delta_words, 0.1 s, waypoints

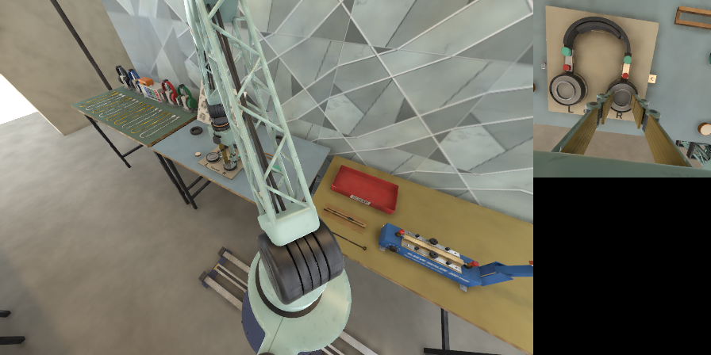R -222 730 767, 0 100 0, 85 0 -52, 46. Base. Camera 792, 0 75 66, 100 0 0

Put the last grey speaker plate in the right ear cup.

R right 0 tipaway 0 open 7 B500500500
